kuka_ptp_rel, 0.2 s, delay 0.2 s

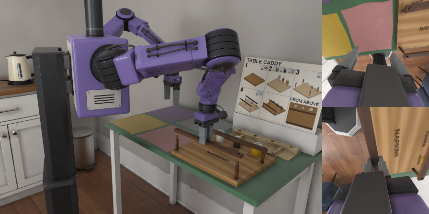R joints 108 36 51 112 -66 -69 -21, 438 -137 124, 0 0 -100, 94 35 0, 21. L joints 132 40 40 122 -52 -69 82, 419 171 212, 0 0 -100, 1 -100 0, 94. Torso joints 827. Base. Camera -83 -1010 567, 34 89 -29, 94 -35 1

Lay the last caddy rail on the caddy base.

R: PTP_REL {A1 -0.23, A2 -0.13, A3 -0.20, A4 -0.10, A5 -0.39, A6 0.37, A7 0.01}
R: GRIP(0.0)
L: PTP_REL {A1 0.03, A2 0.01, A3 -0.01, A4 0.05, A5 -0.01, A6 0.00, A7 0.03}
